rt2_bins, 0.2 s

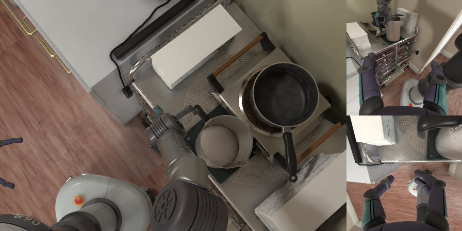R 388 -206 914, 31 7 -95, -57 -79 -24, 32, tips 0 -22 96, 8 21 97, -8 21 97. L 209 95 984, 11 -93 -34, -99 -13 2, 83, tips 0 50 96, 8 -49 97, -8 -49 97. Camera 267 -242 1741, 16 3 -99, 22 -98 1

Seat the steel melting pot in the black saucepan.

0 130 126 121 108 143 114 156 128 128 128 128 128 128 128 128 128 128 128 128 128 128 128 0 128 128 128 128 128 128 128 128 128
